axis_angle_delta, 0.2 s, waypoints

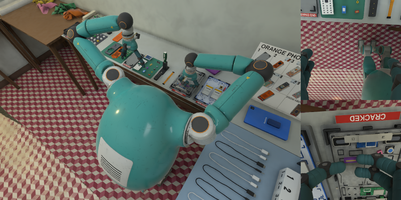R 427 -21 24, 13 0 -99, 0 100 0, 14, tips 0 -17 129, 12 16 130, -12 13 130. L 277 279 199, 0 0 -100, 0 -100 0, 126, tips 0 75 145, 12 -74 147, -12 -74 147. Base. Camera -213 -258 827, 42 38 -82, 59 -80 -6

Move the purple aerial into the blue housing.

right position: 0.0 -6.7 0.5; rotation: -0.60 0.47 0.65 0.5; gripper: 1.2; thumb: 0.0 0.2 -0.1; index: 0.0 -0.3 -0.1; middle: 0.0 0.0 0.0
left position: 0.0 0.0 0.0
base: 0.0 0.0 0.0
